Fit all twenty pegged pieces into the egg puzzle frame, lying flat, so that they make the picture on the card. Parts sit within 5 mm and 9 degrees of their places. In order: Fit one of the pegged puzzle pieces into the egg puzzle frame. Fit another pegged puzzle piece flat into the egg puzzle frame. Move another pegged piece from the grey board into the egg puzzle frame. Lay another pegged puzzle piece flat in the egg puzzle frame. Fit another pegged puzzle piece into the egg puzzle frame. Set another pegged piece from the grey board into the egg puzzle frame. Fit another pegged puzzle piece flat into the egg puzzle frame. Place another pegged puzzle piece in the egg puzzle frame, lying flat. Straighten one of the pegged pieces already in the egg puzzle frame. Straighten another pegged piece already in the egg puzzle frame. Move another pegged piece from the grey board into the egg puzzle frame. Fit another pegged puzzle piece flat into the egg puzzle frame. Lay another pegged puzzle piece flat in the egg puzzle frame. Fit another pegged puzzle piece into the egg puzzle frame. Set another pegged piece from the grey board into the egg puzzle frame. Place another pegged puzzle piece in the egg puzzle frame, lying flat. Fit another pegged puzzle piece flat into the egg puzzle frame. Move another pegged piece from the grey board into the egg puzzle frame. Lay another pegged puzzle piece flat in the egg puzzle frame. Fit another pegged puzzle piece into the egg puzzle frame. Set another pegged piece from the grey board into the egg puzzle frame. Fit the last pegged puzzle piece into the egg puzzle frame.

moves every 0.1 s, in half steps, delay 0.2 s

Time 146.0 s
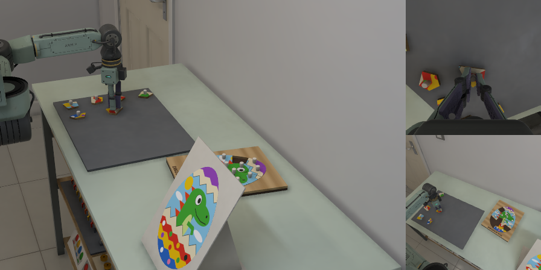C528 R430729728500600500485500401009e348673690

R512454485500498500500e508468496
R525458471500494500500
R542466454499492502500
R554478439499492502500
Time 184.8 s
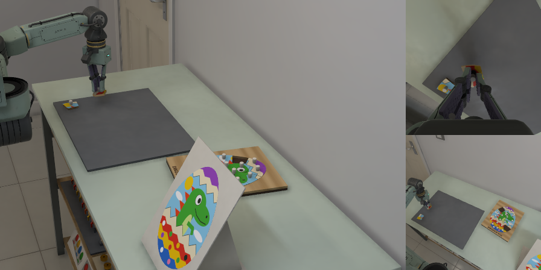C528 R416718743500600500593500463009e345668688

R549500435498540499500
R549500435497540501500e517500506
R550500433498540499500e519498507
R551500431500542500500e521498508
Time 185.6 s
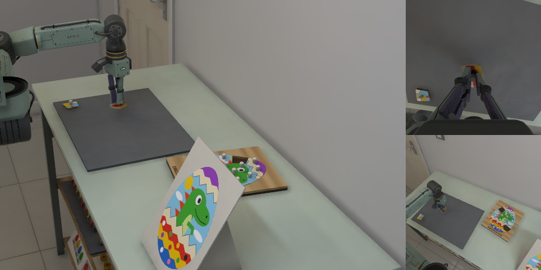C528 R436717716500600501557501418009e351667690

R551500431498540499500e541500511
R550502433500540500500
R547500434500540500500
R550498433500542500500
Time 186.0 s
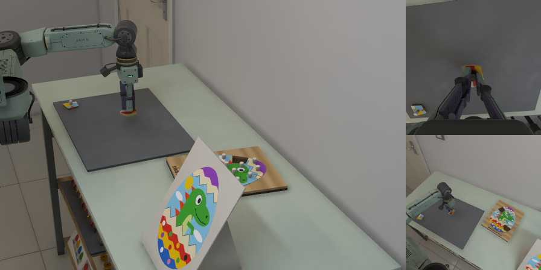C528 R448717700500600500527500404009e359667692

R551500431498542499500e550500508
R550502433498540499500
R548500432500540500500
R549500435500540500500
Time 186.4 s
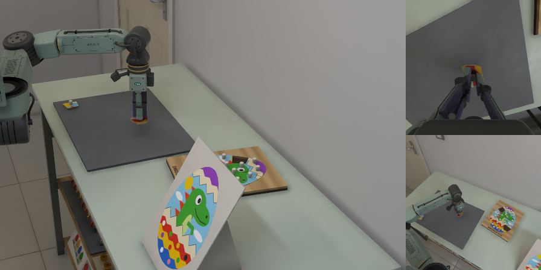C528 R458717686500600500498500400009e369668694

R549500435500540500500e559500500
R549500435498540499500e563498497
R550500433498540499500e566498494
R551500431500540500500
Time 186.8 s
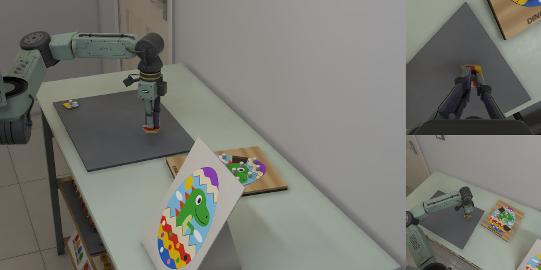C528 R468717672500600500469500405009e382668694

R549500435501540498500
R549498435501540498500
R547500434498540499500e568500482
R549500430498540499500e570498478
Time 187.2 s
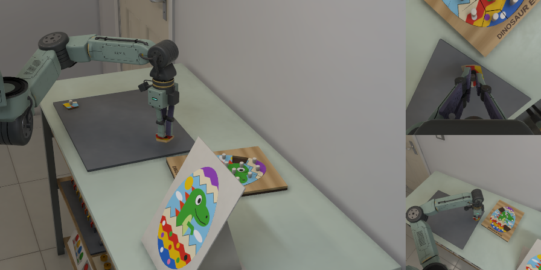C528 R479717658500600500443500418009e396668693

R550500433500540500500e570502477
R550500433501540498500e572504473
R550500433501542498500e571502468
R551500431500542500500e568500465
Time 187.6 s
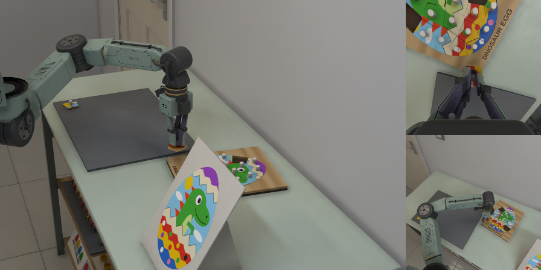C528 R487717646500600500425500434009e411668688

R550500433500540500500e567502463
R551500431498540499500e566506460
R550500433499540497500e563502457
R547502436499540497500
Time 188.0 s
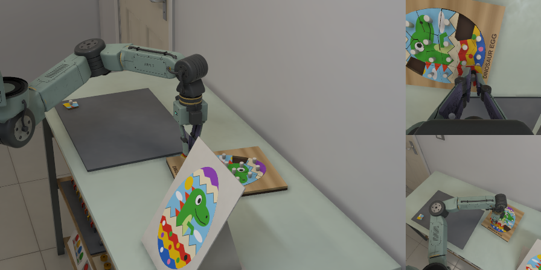C528 R499717631499600500407499463009e426669681

R542504443501540498500
R534508453500540500500
R528510465500540500500
R517514476499532497500
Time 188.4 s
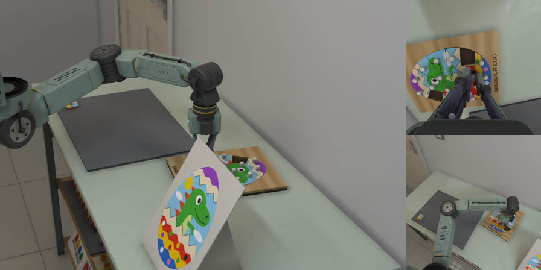C528 R508717619500600500401500487009e438670672

R509516486499520497500
R504514495500510500500e503502497
R503510499
R500506500
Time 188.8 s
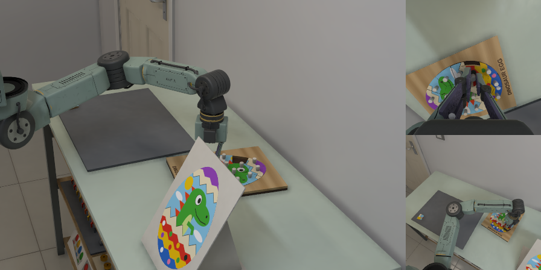C528 R513720612500600500401500513009e443673668

hold
hold
hold
R497514501
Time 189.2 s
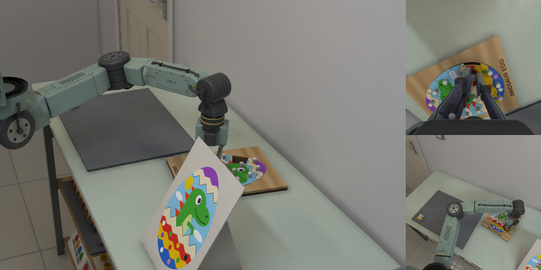C528 R513722612500600500401500515009e443672668

R497528501500498500500
R497534501
R500526500
R500518500
R500510500500500500511
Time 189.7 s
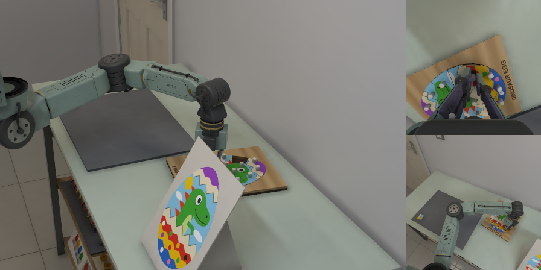C528 R512726612500600500401500514009e443675668

R500506500
hold
hold
hold
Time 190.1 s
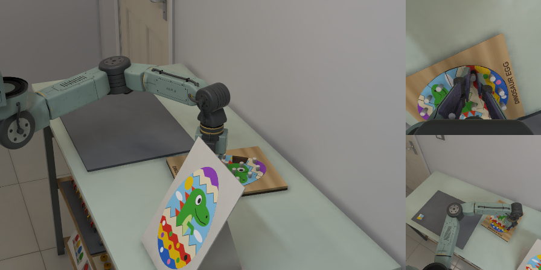C528 R513729612500600500401500514016e443677669

hold
R500480500
R497460501500500500508e493474502
R487452512
R473456528
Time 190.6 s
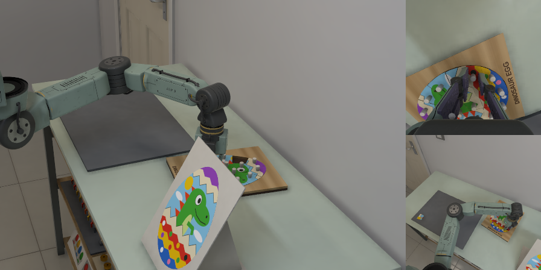C528 R513728612500600500401500514020e443676669

R457466548
R444476560e437490551
R432488571500500500500e424496557
R423494578e412502560
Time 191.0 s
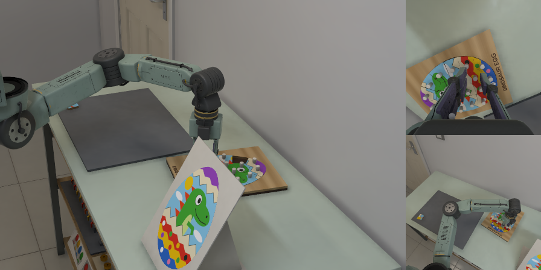C528 R509720616500600500401500514028e437671673

R421498582e407508556
R420500586e401506551
R421500584e400502542
R419500583e390482534
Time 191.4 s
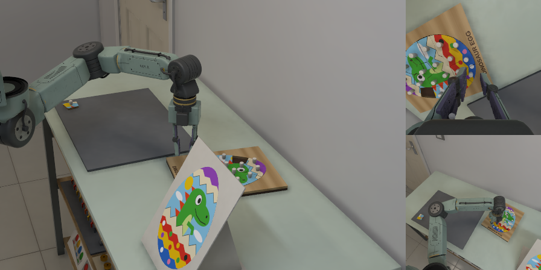C528 R492717633501600500401501514028e420672685

R419500583e386478527
R421500582e393494521
R421500584e394514517
R421500584e394518510
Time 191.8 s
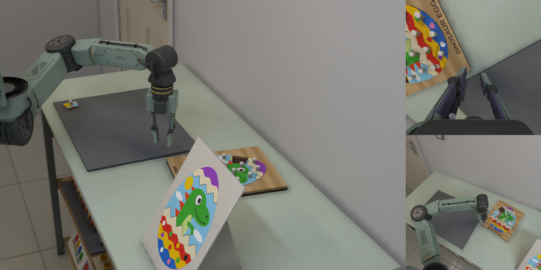C528 R476717650501600500401501514028e397670693

R421500582e397506501
R419500583e391482490
R422500580e397480484
R421500582e404498482
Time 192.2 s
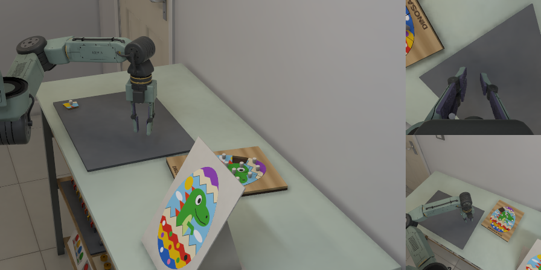C528 R459717667501600500401501514028e374672695

R421500584e413514481
R424500581e420516479
R421500582e421496471
R419500583e428476465
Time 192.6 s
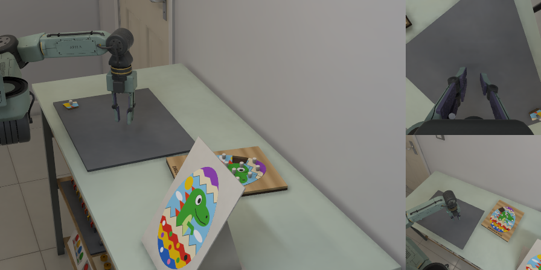C528 R445717682500600500401500514028e354671692

R421500584e433486467
R421500582e444500471
R422500580e455512477
R419500583e458510476
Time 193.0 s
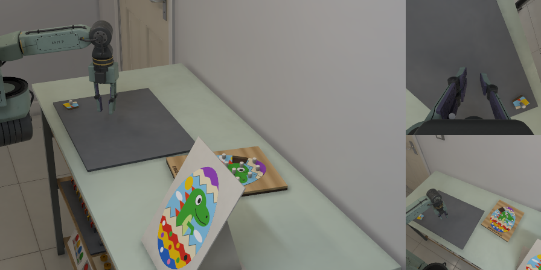C528 R428717699500600500401500514028e338670685

R421500582e468510482
R424502581e472510483
R428502576e481508489
R432504571e484506490
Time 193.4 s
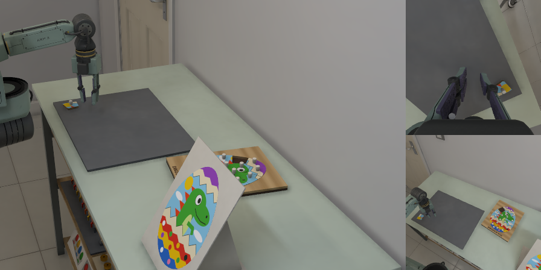C528 R410717719500600499401500514028e329672681

R445508557e491506495
R459514543e493504495
R473518528
R486518516
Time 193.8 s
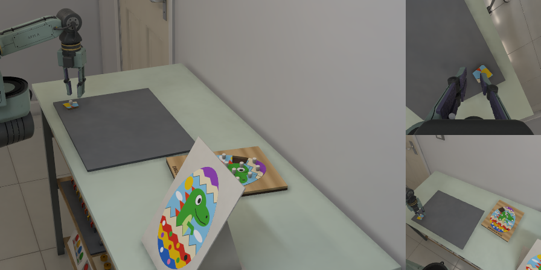C528 R396718733500600499401500514028e326674679

R493516508
R499510504
hold
hold
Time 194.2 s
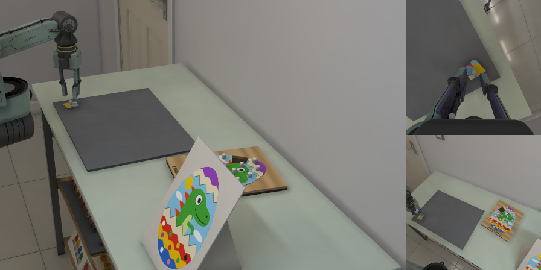C528 R392721737500600500401500514028e325676678

hold
hold
R498514499
R497528497
R497534497
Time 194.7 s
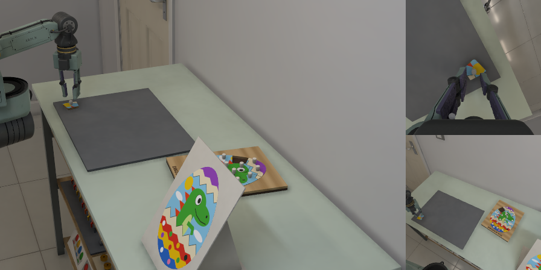C528 R392722738500600500401500514028e325676678

R498526499500500500472
R500516500
R500510500
hold
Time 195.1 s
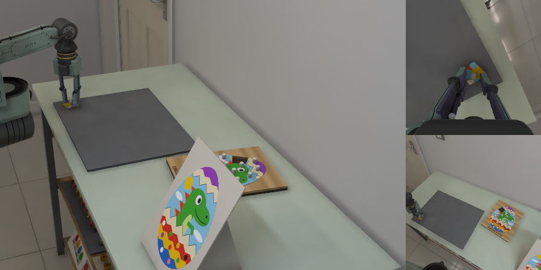C528 R391728737500600500401500514027e324679678

hold
hold
R500482500
R503462499e503474499
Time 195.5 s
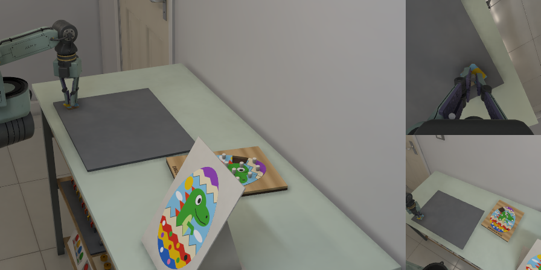C528 R391729737500600500401500514010e324680678

R514452490500504500500
R531456479500508500500
R555468467500512500500
R571478458500512500500
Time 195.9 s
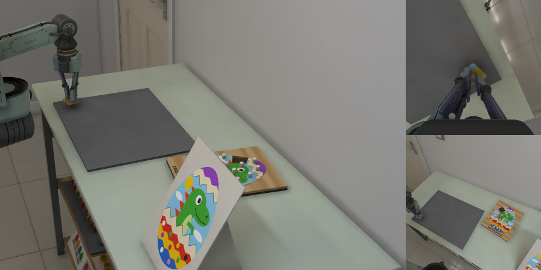C528 R392723737500600500401500515009e325676678

R582488451500512500500e535488521
R588494445498512499500e541486523
R591498442498512499500e546488525
R594500441500512500500
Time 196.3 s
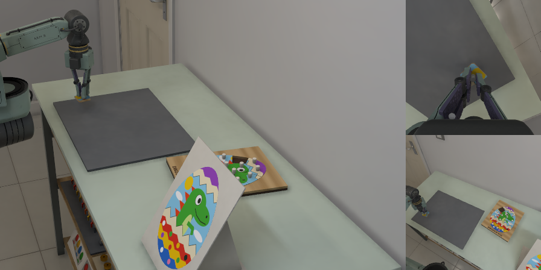C528 R406718728500600500403500523009e330674681

R596500441500512500500
R596500441500510500500
R597500439499510497500e567494526
R596500441499512497500e570490523
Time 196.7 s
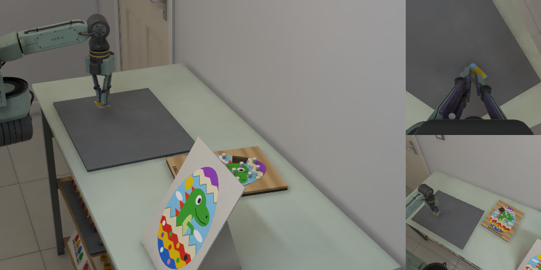C528 R425717716499600500405499531009e341672687

R593500442500512500500e575490521
R594500441500512500500e580492519
R594500441500512500500e588492515
R596498441499512497500e590494511
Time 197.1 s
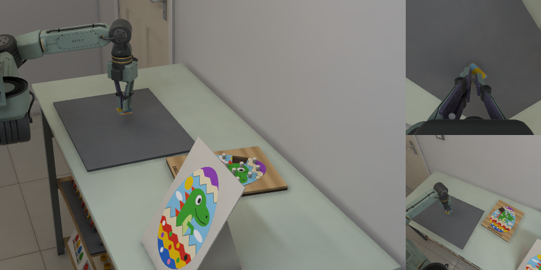C528 R445717704500600500408500539009e356670692

R596500441501512498500e589494507
R594500441501512498500e593494502
R593500442500510500500e595496496
R593500442500510500500e599500491
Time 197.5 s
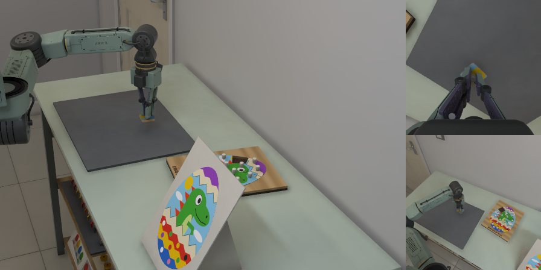C528 R465717691500600500412500547009e375668695

R593500442501512498500e595498485
R593500442501512498500e597498480
R593500442501512498500e594500475
R593500442499512497500e594498468
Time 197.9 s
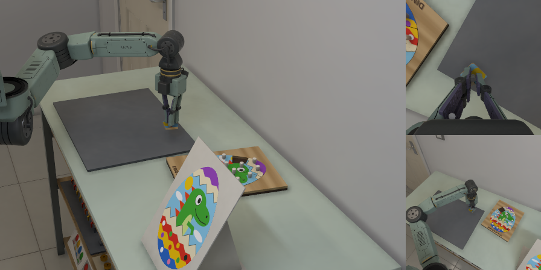C528 R484717679499600500416499554009e396668693

R594500441499512497500e597498461
R594500441501512498500e597502455
R597498439501512498500e596502448
R593500442501510498500e591504442
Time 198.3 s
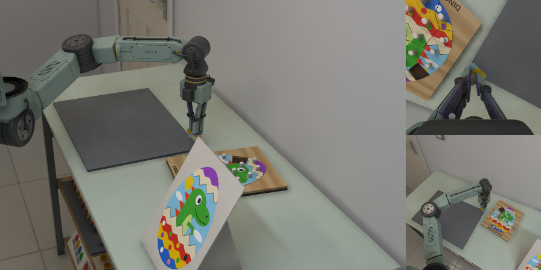C528 R501717669500600500420500560009e416667686

R590502445501512498500e585500437
R580504450501512498500
R566506460501512498500
R550510469501510498500
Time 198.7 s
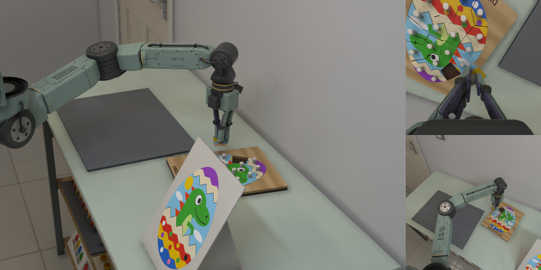C528 R523718655499600500426500567009e435668674

R535516481501508498500
R521516489501506498500
R508514496
R502510501
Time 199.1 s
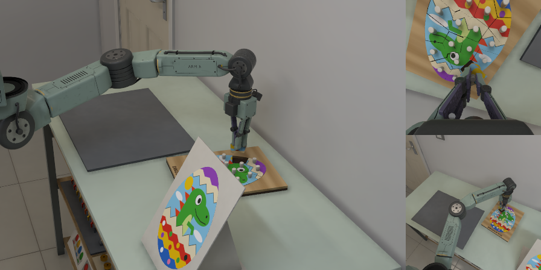C528 R533719648500600500430500572009e446670664

hold
R500502500
hold
hold
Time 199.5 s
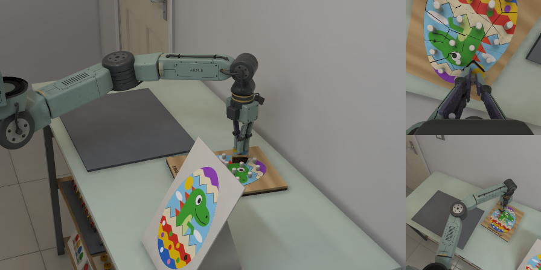C528 R535722647500600500432500573009e446671664

R500516500500502500500
R500530500500504500500
R502534501
R502524501
R500516500
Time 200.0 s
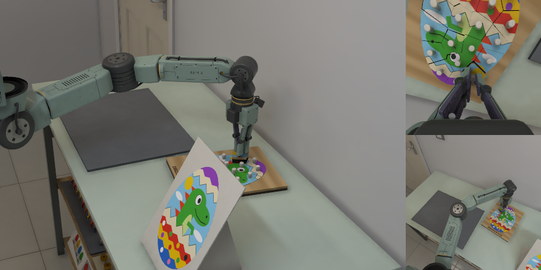C528 R535724647500600500433500574009e446673664

R500512500500500500510
R500508500
hold
hold
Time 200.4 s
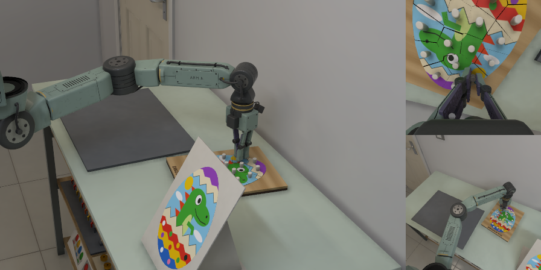C528 R535729647500600500433500574010e447675664

hold
hold
R500478500e501484496
R500452500500500500520e503472492
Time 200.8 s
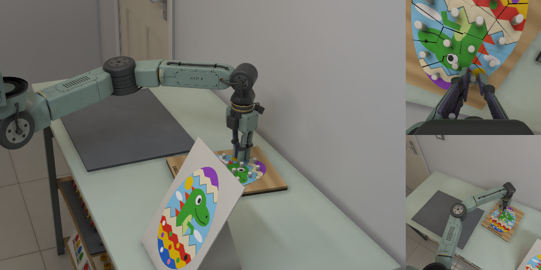C528 R535729647500600500433500574019e447675664

R500420500e503456486
R500400500e502452482
R500400500e504452478
R500412500e506458477
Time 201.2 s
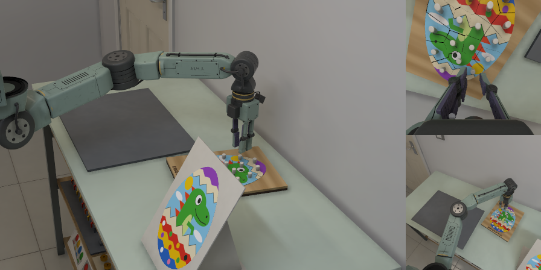C528 R535718647500600500433500574030e447670663

R500434500e506468479
R501454498e504478482
R500480500
hold
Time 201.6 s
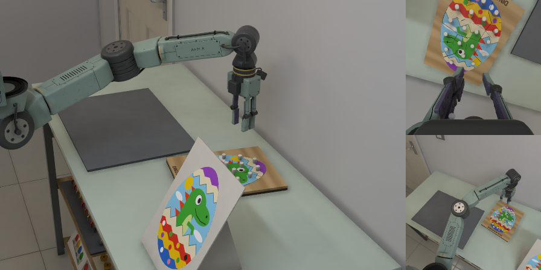C528 R535701647500600500433500574039e448661659

R499500502
R500500500
hold
hold
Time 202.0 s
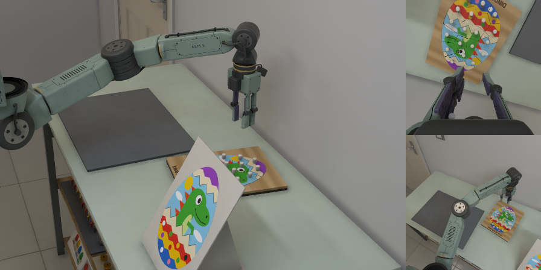C528 R535699647500600500433500574039e448660658

hold
hold
hold
hold
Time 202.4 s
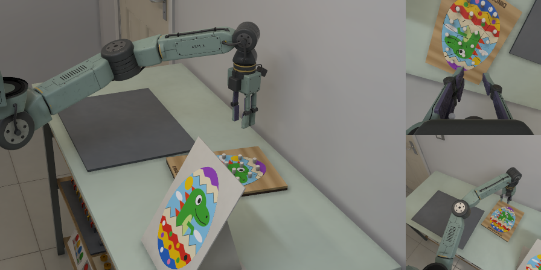C528 R535699647500600500433500574039e448660658

hold
hold
hold
hold
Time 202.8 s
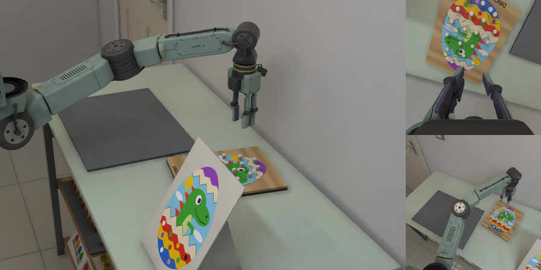C528 R535699647500600500433500574039e448660658

done
